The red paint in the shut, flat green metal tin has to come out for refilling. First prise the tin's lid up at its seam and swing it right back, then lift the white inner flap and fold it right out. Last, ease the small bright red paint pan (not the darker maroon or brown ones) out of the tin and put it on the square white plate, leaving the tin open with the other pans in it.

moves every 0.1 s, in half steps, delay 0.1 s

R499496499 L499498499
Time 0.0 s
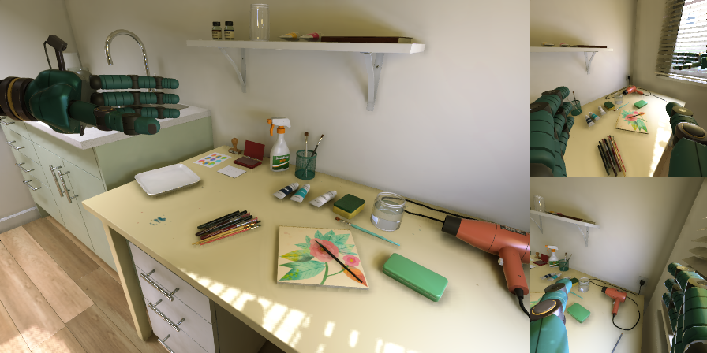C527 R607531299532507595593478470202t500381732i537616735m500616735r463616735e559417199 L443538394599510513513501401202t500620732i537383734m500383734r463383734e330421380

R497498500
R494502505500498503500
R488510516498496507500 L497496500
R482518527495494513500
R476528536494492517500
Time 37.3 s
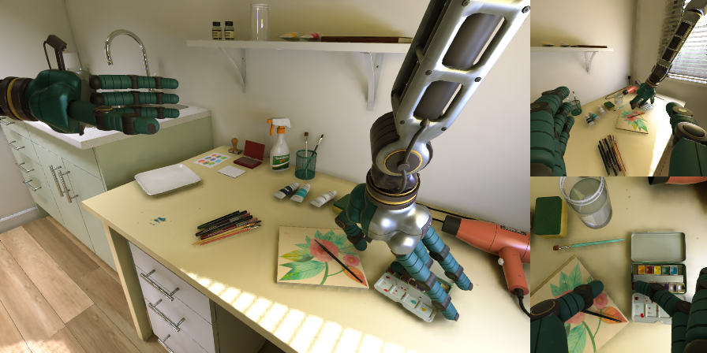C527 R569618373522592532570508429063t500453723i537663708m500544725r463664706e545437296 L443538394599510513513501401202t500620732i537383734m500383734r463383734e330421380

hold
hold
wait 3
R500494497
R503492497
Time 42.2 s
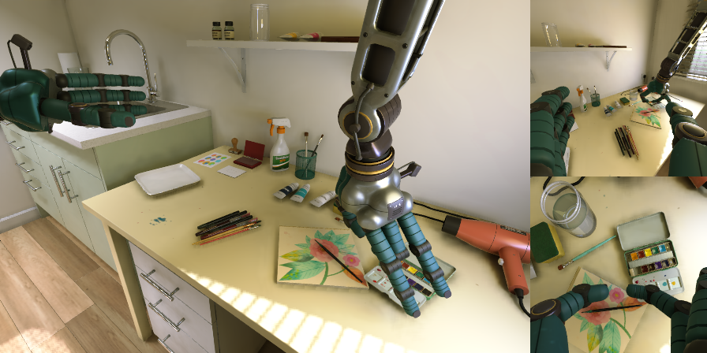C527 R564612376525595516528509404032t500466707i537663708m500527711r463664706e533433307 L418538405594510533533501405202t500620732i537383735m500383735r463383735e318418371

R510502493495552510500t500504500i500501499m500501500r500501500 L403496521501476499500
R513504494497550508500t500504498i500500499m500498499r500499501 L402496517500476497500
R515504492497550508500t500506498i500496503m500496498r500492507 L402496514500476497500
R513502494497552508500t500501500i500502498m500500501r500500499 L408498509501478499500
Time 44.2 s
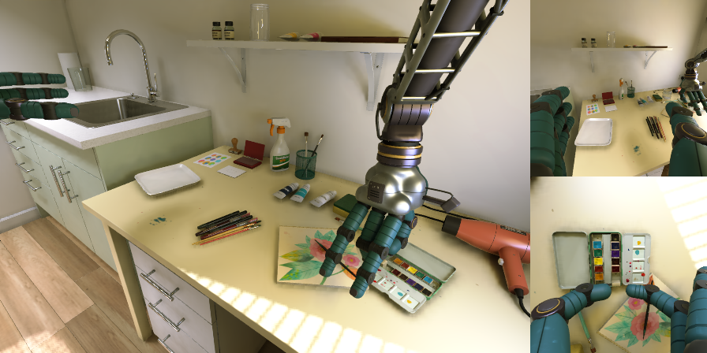C527 R572617372503599485420493440028t500471708i537661709m500527711r463664706e543456306 L378538413579510560561500420202t500620732i537383734m500383734r463383734e305417361

R500498497i500504496
Ri500504496 L500496497
Ri500504496
hold
Ri500504496
Ri500504496
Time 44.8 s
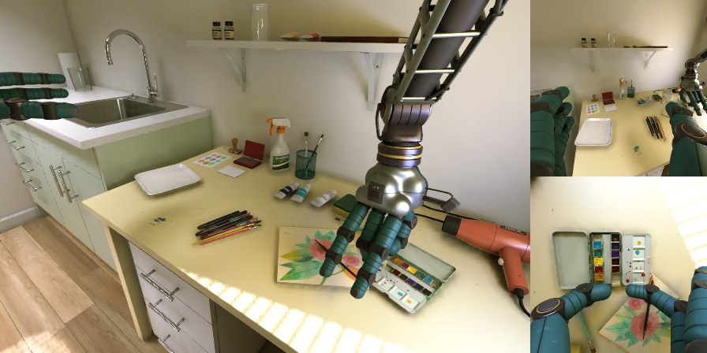C527 R572618371503599485420493440028t500471708i537657713m500527711r463664706e543456306 L378538413579510560561500420202t500620732i537383734m500383734r463383734e305417361

Ri500504496
Ri500504496
Ri500504496 L500494494
Ri500504496 L502492493
Ri500504496
Ri500504496 L500496497
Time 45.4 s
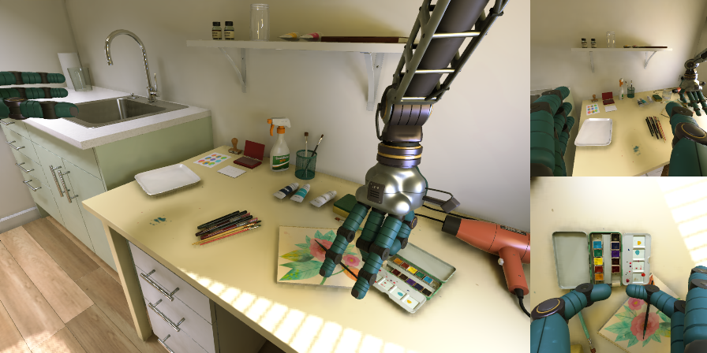C527 R572618371503599485420493440028t500471708i537654715m500527711r463664706e543456306 L378538412579510560561500420202t500620732i537383734m500383734r463383734e305417360

Ri500506495
hold
R501500499
R503506500i500506494
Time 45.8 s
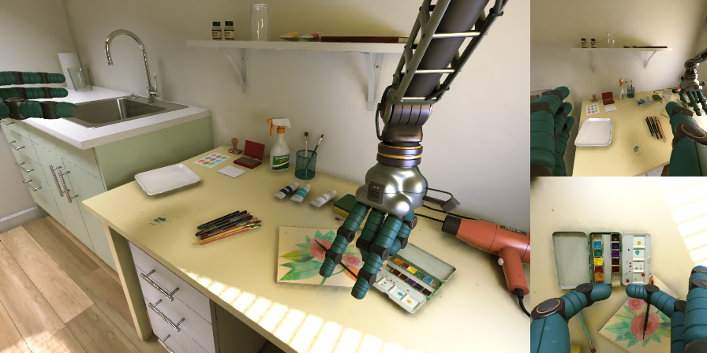C527 R572618372503599485420493440028t500471708i537656714m500527711r463664706e543457306 L378538413579510560561500420202t500620732i537383734m500383734r463383734e305417361

R503512500500502500500i500506494
R501514499
R501512499i500509492
R500508497
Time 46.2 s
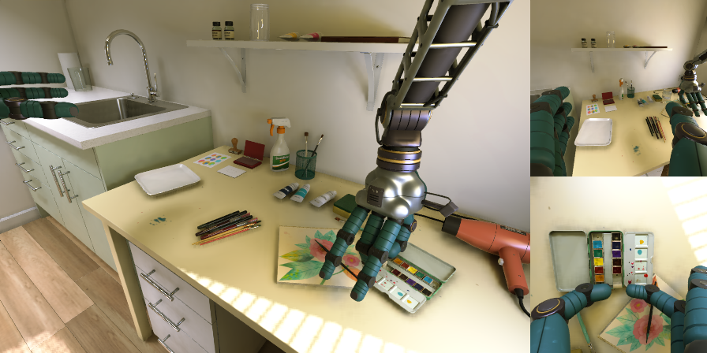C527 R572621372502599484419492441028t500471708i537655715m500527711r463664706e543460307 L378538413579510560561500420202t500620732i537383734m500383734r463383734e305417361

R500502497i500509492
Ri500504496
Ri500506494
Ri500504496
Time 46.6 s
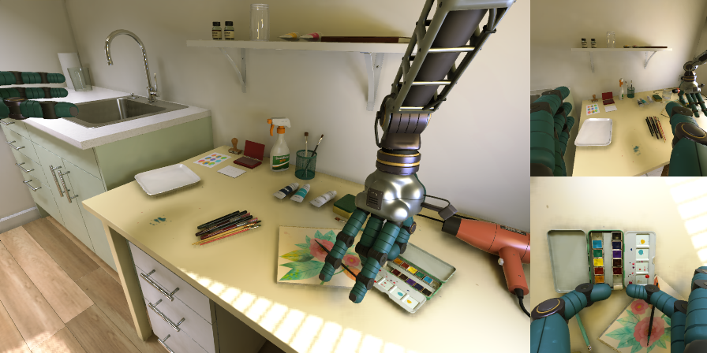C527 R572622372502599485419493441028t500471708i537657713m500527711r463664706e543461307 L378538413579510560561500420202t500620732i537383734m500383734r463383734e305417360

R500498497t500502500i500507493m500498500
Rt500505500m500495500
hold
Rt500504500m500495500
Rt500504500m500495500
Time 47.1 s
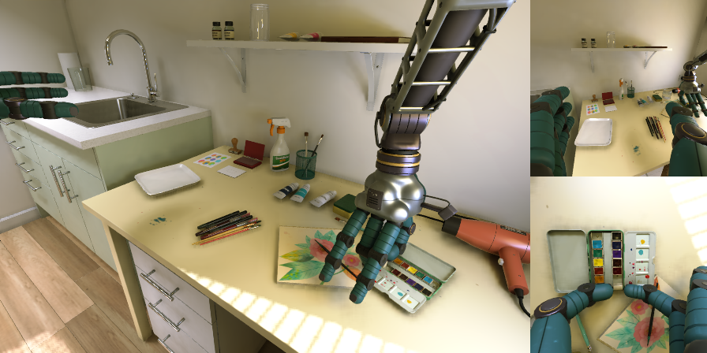C527 R572622372503599485419493441018t500475708i537657713m500522711r463664706e543461307 L378538413579510560561500420202t500620732i537383734m500383734r463383734e305417361

Rm500495500
Rt500504500m500495500
Rt500504500m500495500
Rt500504500m500495500
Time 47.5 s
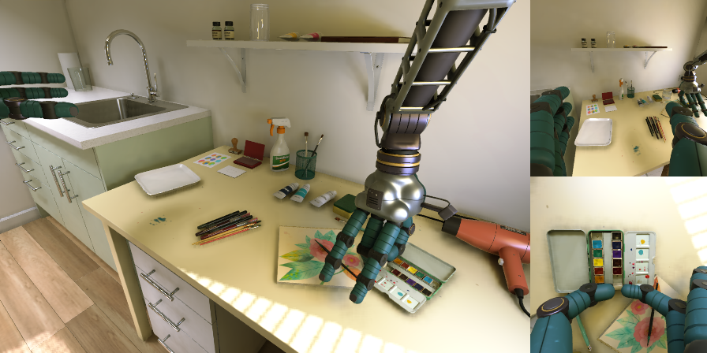C527 R572622372503599485419493441010t500478709i537657713m500517711r463664706e543461307 L378538413579510560561500420202t500620732i537383734m500383734r463383734e305417361

Rt500500499i500506494m500498499r500499501
Rt500501498i500503498m500497497r500493506
Ri500501500r500491508
Ri500499501r500490508
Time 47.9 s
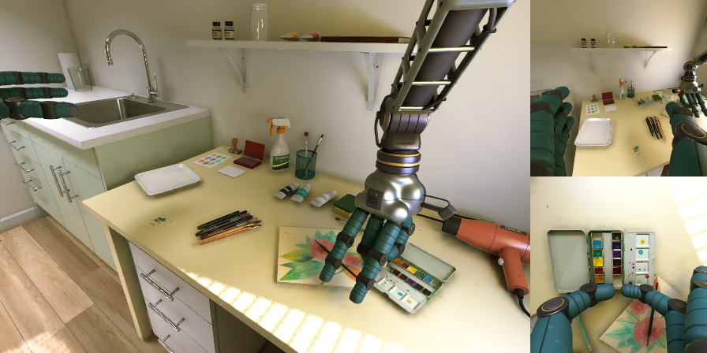C527 R572622372503599485419493441010t500478708i537658712m500517711r463659711e543461307 L378538413579510560561500420202t500620732i537383734m500383734r463383734e305417361

R500494497t500501499i500497502r500490508
R500490497
R500486497i500499501r500493505
R500484497i500495503
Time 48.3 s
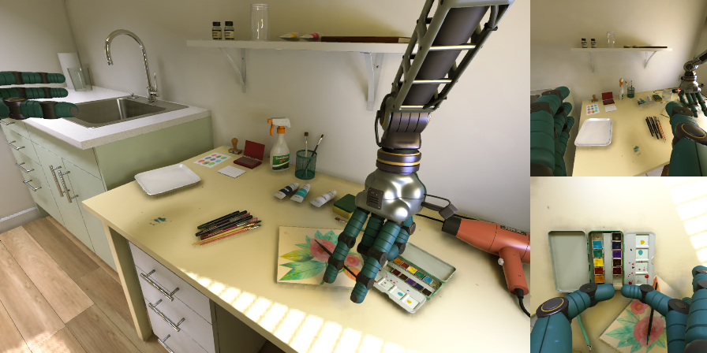C527 R572621372503599485419493441010t500478708i537655715m500517710r463649719e543459307 L378538413579510560561500420202t500620732i537383734m500383734r463383734e305417361

R500482497
R500480497i500497502m500498499r500498501
R500478497i500495503
R502476496
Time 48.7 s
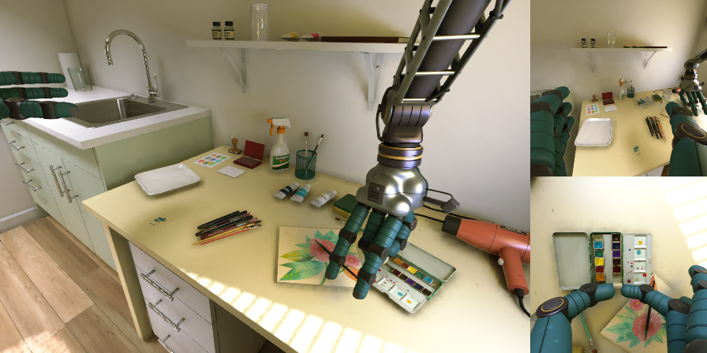C527 R572617372503599485420493441010t500478708i537650718m500517710r463645721e543456306 L378538413579510560561500420202t500620732i537383734m500383734r463383734e305417361

R502482496
hold
hold
hold
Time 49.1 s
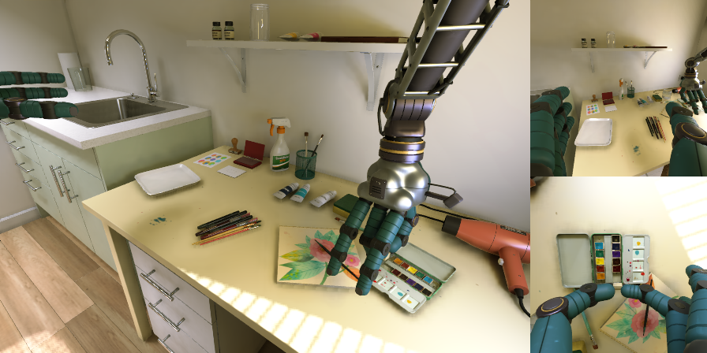C527 R572615372503599485420493441010t500478708i537645721m500517710r463645721e543455305 L378538413579510560561500420202t500620732i537383734m500383734r463383734e305417361

hold
R501496499
hold
hold
hold
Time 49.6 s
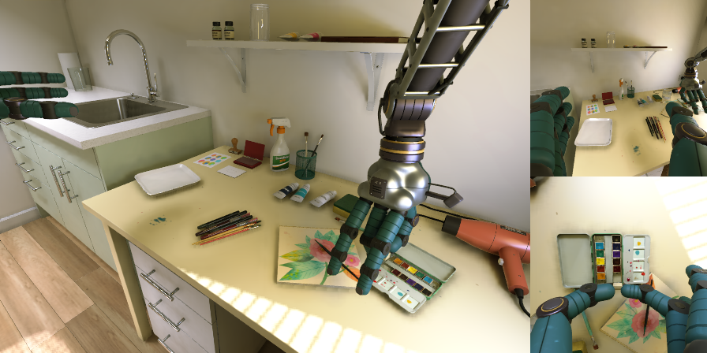C527 R572615372502599485419493441010t500478708i537645721m500517710r463645721e543455305 L378538413579510560561500420202t500620732i537383734m500383734r463383734e305417361

R496490501
R493482504
R485470508
R477462513
R461462525503502500500
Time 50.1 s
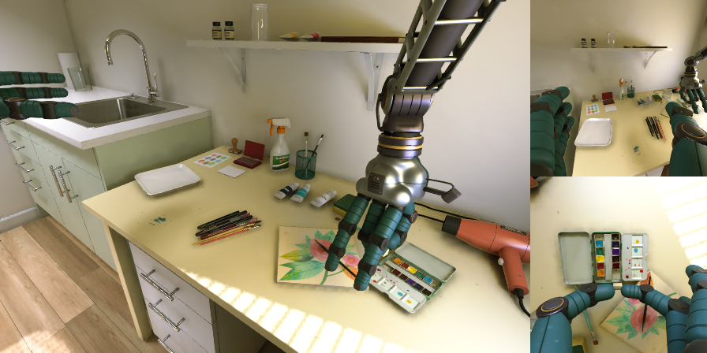C527 R570611373503599485419493441010t500478708i537645721m500517710r463645721e542451306 L378538413579510560561500420202t500620732i537383734m500383734r463383734e305417361

R445468534506504503500
R429476544507506505500e476488522
R416484553508508506500e470492527
R407494558508508506500e472504528
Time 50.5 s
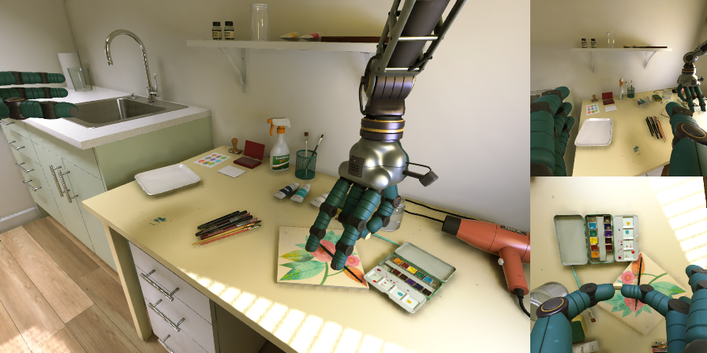C527 R557605382500599490417494444010t500478708i537645721m500517710r463645721e537445309 L378538413579510560561500420202t500620732i537383734m500383734r463383734e305417360

R402498559510508508500e470506530
R404498558511510509500e478510523
R404496561512510508500e489518515
R405498559512508508500
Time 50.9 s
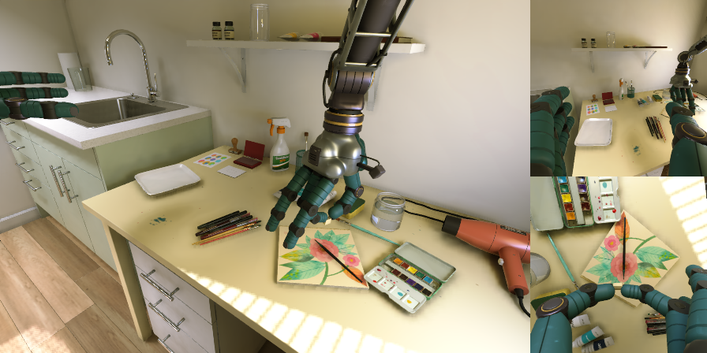C527 R535605396495600496413494450010t500478708i537645721m500517710r463645721e532446314 L378538413579510560561500420202t500620732i537383734m500383734r463383734e305417361

R404498561514508506500
R401498561514510506500
R401496561515510508500
R404496561514510509500
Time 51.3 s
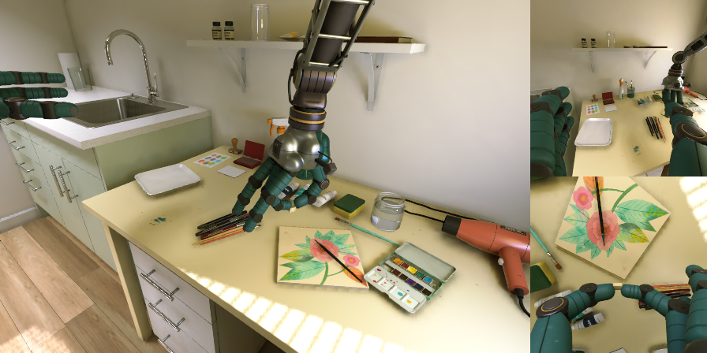C527 R513606410491599506410494456010t500478708i537645721m500517710r463645721e525447320 L378538413579510560561500420202t500620732i537383734m500383734r463383734e305417360

R405498559512508508500
R402498559514508506500e468520527
R401496561514510506500e468524527
R402498559515510508500e459518529
